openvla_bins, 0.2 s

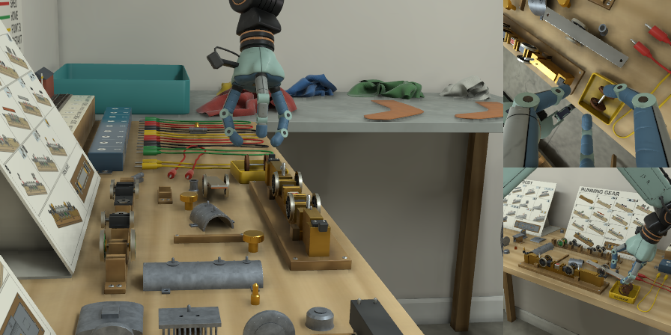R 11 -54 1207, 1 98 -21, -13 21 97, 56, tips 0 -36 146, 31 18 147, -31 18 146. Base. Camera 304, 3 -97 -23

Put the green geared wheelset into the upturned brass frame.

120 120 102 128 128 128 101 128 128 128 128 128 128 128 128 128 128 128 128
